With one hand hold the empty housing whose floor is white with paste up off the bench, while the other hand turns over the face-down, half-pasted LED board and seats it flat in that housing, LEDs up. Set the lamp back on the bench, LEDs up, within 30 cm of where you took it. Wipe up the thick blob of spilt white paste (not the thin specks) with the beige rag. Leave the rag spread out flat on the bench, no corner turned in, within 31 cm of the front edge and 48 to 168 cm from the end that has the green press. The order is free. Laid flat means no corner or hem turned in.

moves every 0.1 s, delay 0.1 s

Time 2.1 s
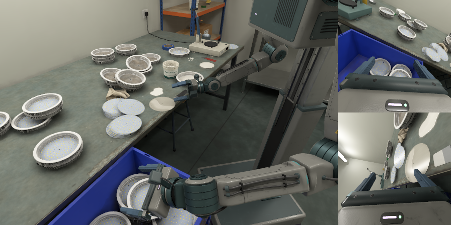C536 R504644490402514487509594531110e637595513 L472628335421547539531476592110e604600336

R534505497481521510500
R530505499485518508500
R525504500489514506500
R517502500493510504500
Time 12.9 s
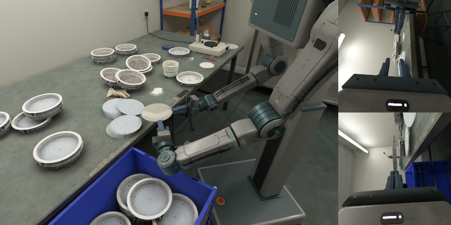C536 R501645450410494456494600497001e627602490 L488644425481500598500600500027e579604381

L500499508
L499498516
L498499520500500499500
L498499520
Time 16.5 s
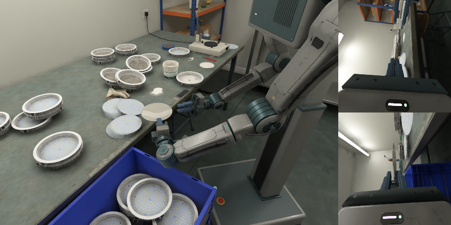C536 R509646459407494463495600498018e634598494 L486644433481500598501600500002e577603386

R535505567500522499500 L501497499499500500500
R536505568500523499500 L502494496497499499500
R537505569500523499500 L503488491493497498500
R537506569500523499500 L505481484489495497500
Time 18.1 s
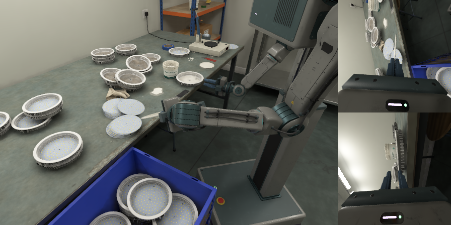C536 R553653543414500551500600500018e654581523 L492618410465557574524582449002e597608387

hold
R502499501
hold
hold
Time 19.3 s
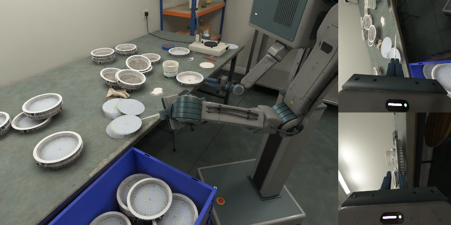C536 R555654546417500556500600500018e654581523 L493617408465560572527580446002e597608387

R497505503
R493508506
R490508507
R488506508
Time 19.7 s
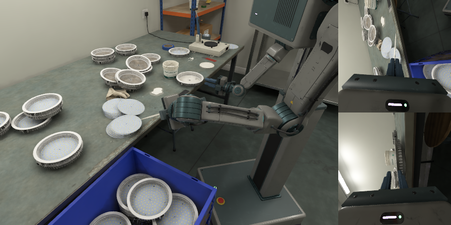C536 R554655547417500556500600500018e652582524 L493617408465560572527580446002e597608387

R488503508
R489500508
R491499507
R493499505
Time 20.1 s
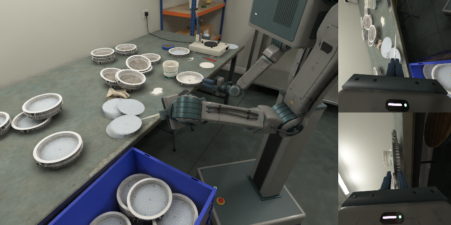C536 R550657550417500556500600500018e648584526 L493617408465560572527580446002e597608387

R495499503
hold
R499499501
hold
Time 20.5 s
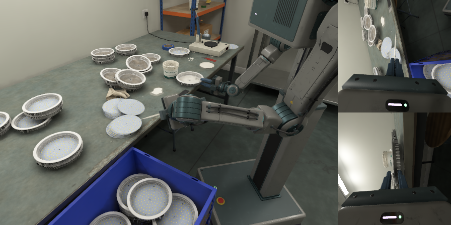C536 R548657551417500556500600500018e647584527 L493617408465560572527580446002e597608387

hold
R501499500500500500482
hold
hold
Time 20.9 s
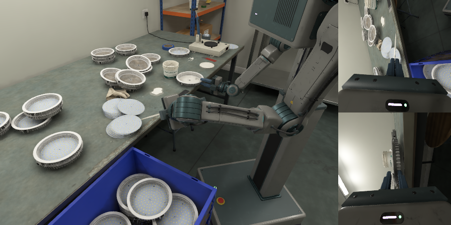C536 R548657551417500556500600500018e647584527 L493617408465560572527580446002e597608387

hold
hold
hold
hold
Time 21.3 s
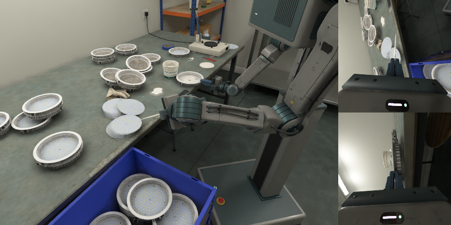C536 R548657551417500556500600500002e647584527 L493617408465560572527580446002e597608387

hold
hold
hold
R500499500
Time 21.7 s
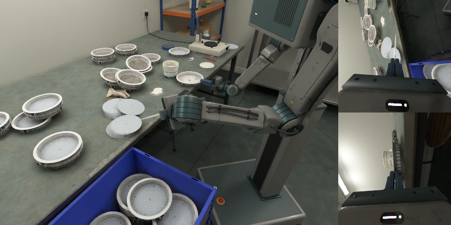C536 R548657551417500556500600500002e647584527 L493617408465560572527580446002e597608387

R501497499500500501500
R501494499501500502500
R502490499502500504500
R502486498504500505500
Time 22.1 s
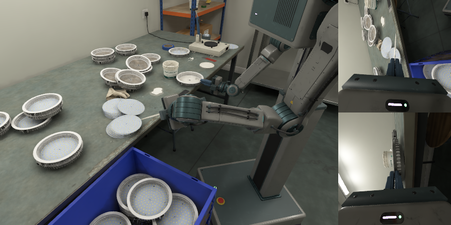C536 R548657551417499556499600500002e647584527 L493617408465560572527580446002e597608387

R503485498504500506500
R502487498504500505500
R502491499
R501495499502500502500
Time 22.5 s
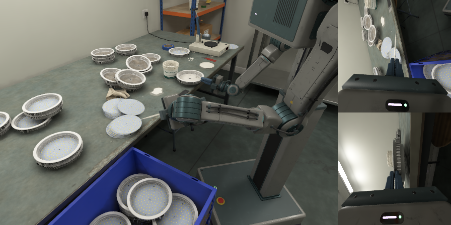C536 R549653551417493556494600503002e648584527 L493617408465560572527580446002e597608387

hold
hold
hold
R501496495500499502500
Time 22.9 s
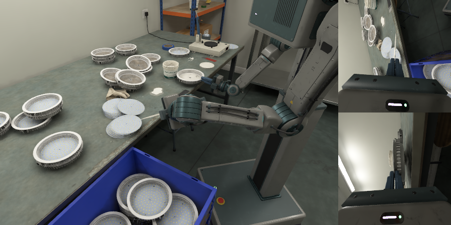C536 R549652551417492555493600505002e648584527 L493617408465560572527580446002e597608387

R502493490500497502500 L501498499500501502500
R504488481500494503500 L501498499496507509500
R505484472500491503500 L501499499492515518500
R503481461499487504500 L501499499486525531500
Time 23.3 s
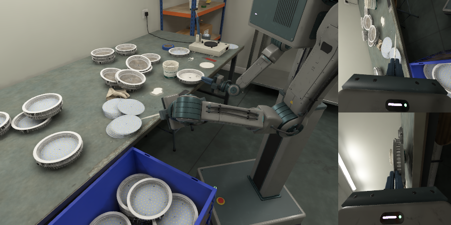C536 R549651548416491553492600504002e649583526 L493617408465560572524580445002e597608387

R499480452499484505500 L501499500482533541500
R493482444498481504500 L501499499478539548500
R487486439497480504500 L501499500476542551500
R480491436496479503500 L501499499475544553500
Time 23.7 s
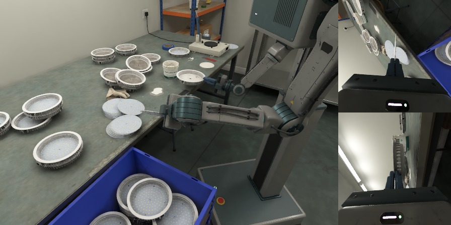C536 R549645535409488540488599501002e654580522 L493617408465560572475568431002e597608387

R474496435495478502500 L501499500475545553500
R469499434495477501500 L501498499475545554500
R467502433495477501500 L501498500475545554500
R466503433495477501500 L501498500475544554500
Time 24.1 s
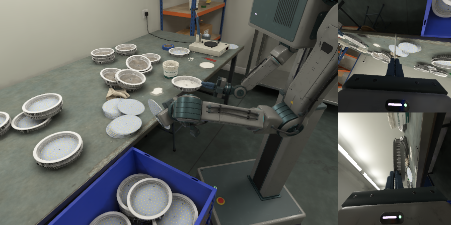C536 R541644511402488515487599491002e654583513 L493617408465560572413509451002e597608387

R467503433495478500500 L501499500475544554500
R467502433495478500500 L501499500475544554500
R467502433494477500500 L501499500476544553500
R467502433494477500500 L501499499477542550500
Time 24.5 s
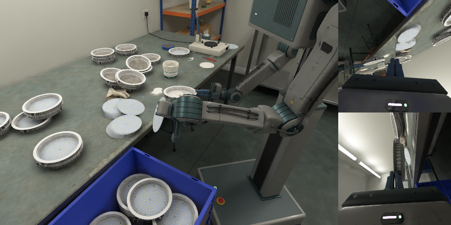C536 R531645490401489492490598482002e648589506 L493617408465560572415448502002e597608387

R467503433494477500500 L501499499479539546500
R468502433495477501500 L500499499482532539500
R468502434495477501500 L501499500486525531500
R469502434494477501500 L501498500491516520500
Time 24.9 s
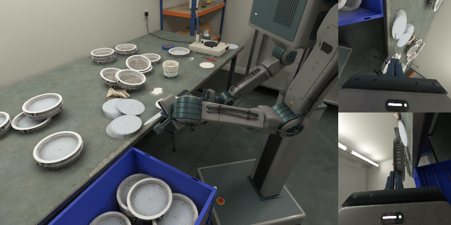C536 R522646471405488471495597475002e642594501 L493617408465560572453423542002e597608387

R469502434494478500500
R470502435494478500500
R472501438495479500500
R475501445495481500500
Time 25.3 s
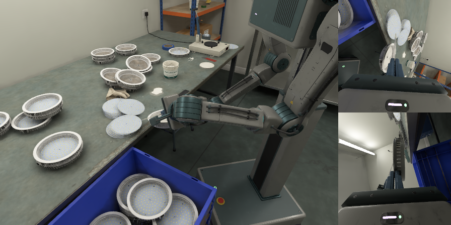C536 R512647450415485450502595469002e630600493 L493617408465560572473420554002e597608387

R479500453496484500500
R484500465497488501500
R489499475498491501500
R494498486
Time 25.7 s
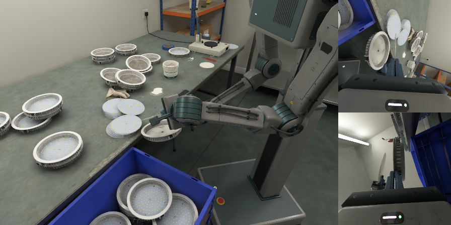C536 R505648434426483435508593466002e618604487 L493617408465560572473420554002e597608387

R498498493
hold
hold
hold
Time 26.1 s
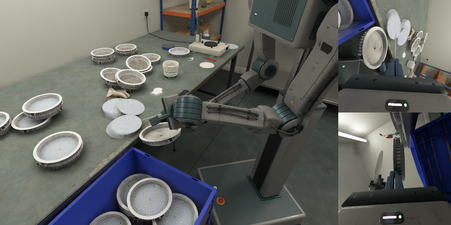C536 R504648431429482432510593465002e615605486 L493617408465560572473420554002e597608387

R500498500498500501500
hold
L501502500
L501507499501500501500
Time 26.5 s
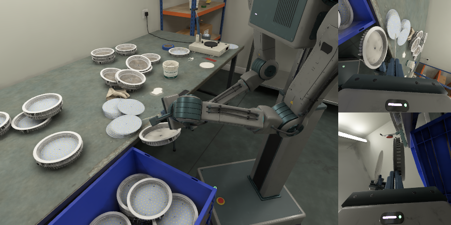C536 R503648431429481432510593464002e614605486 L493617408465560572473420554002e597608387

L502516498503499501500
L502526496504499501500
L502533495505498501500
L502535494505499501500
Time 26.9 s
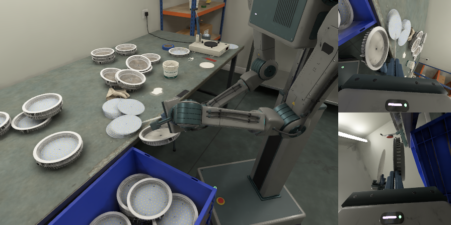C536 R503648431429481432510593464002e614605486 L493621407464558573473419552002e599608386

L503532495504499501500
L504527495503499501500
L504522496
L503517498
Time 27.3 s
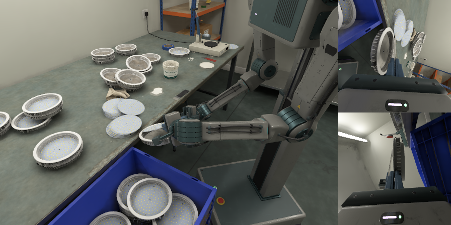C536 R503648430429481432510593464002e614605486 L493632406463555575474416548002e602609382

L502512499501500500500
L501508500
hold
hold
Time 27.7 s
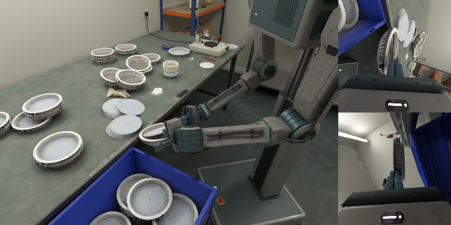C536 R504648431429481432510593464002e614605486 L494637405463554576474416547002e603609381

hold
L501499500
hold
hold
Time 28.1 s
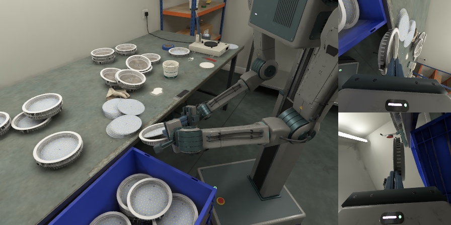C536 R503648431429481432510593464002e614605486 L494638405463554576473416547002e603609381

L501499501500500500512
hold
hold
hold
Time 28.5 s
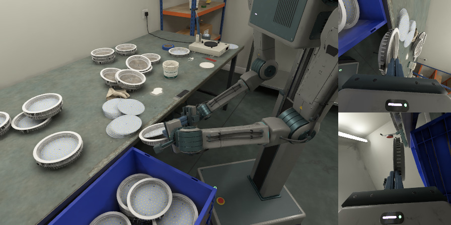C536 R503648430429481432510593464002e614605486 L494638405463554576473416547002e603609381

hold
hold
hold
hold
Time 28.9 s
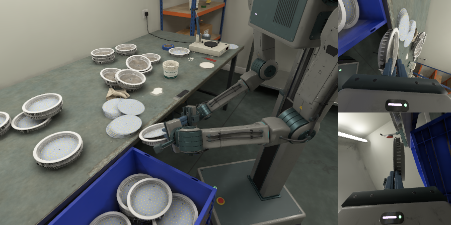C536 R503648431429481432510593464002e614605486 L494638405463554576473416547014e603609381

hold
hold
L501498499
hold
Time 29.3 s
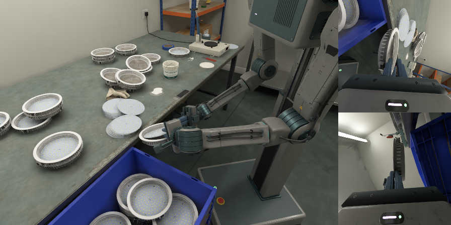C536 R503648431429481432510593464002e614605486 L494638405463554576473416547014e603609381

L502496497
L503495496
L505493493
L506492491
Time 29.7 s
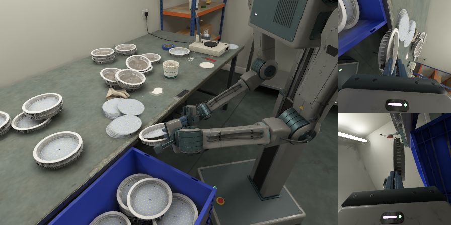C536 R503648431429481432510593464002e614605486 L494637404463554576473416547014e603609380

L507489488
L509484484
R501498501 L512478477
L515473468
